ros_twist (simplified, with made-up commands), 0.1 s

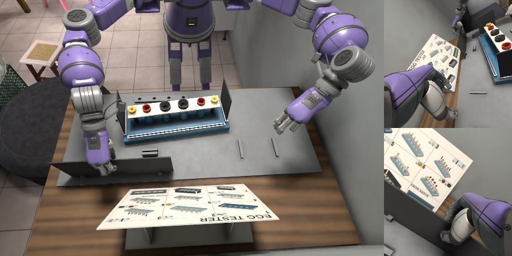R 710 -302 146, 0 0 -100, 100 -1 0, 21, tips 15 28 124, 24 64 125, 7 64 125, -10 40 66. L 653 253 235, 0 0 -100, -53 85 0, 47, tips 15 -16 124, 24 -78 126, 6 -78 126, -10 -40 66. Base. Camera 969 -69 797, -49 4 -87, 7 100 1

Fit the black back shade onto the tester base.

right_twist: {linear: {x: 0.000, y: 0.000, z: 0.000}, angular: {x: 0.00, y: 0.00, z: 0.00}}
right_gripper: {position: 0.014}
right_thumb: {thumb_x: 0.000, thumb_y: 0.000, thumb_z: 0.000}
right_index: {index_x: 0.000, index_y: -0.026, index_z: 0.001}
right_middle: {middle_x: 0.000, middle_y: -0.026, middle_z: 0.001}
right_ring: {ring_x: 0.000, ring_y: 0.000, ring_z: 0.000}
left_twist: {linear: {x: 0.000, y: 0.000, z: 0.000}, angular: {x: 0.00, y: 0.00, z: 0.00}}
left_gripper: {position: 0.047}
left_thumb: {thumb_x: 0.000, thumb_y: 0.000, thumb_z: 0.000}
left_index: {index_x: 0.000, index_y: 0.000, index_z: 0.000}
left_middle: {middle_x: 0.000, middle_y: 0.000, middle_z: 0.000}
left_ring: {ring_x: 0.000, ring_y: 0.000, ring_z: 0.000}
cmd_vel: {linear: {x: 0.000, y: 0.000}, angular: {z: 0.00}}
